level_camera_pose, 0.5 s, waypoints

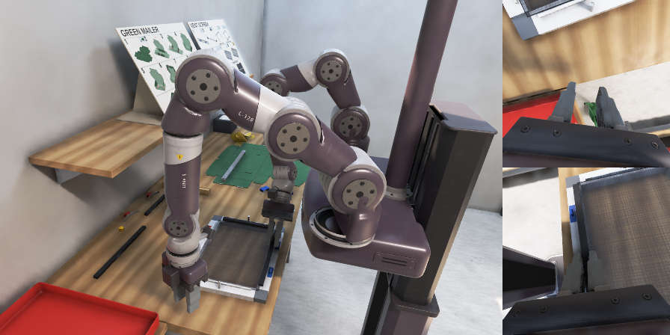R 92 647 816, -16 75 -64, -97 0 24, 12. L -121 606 549, 0 100 0, 76 0 -65, 35. Base. Camera 681, 2 44 90, 100 -4 0
R523662454484575436403500524012 L470651387500600500576500435035 B500500500

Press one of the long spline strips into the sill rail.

R523664454485578439403500524000
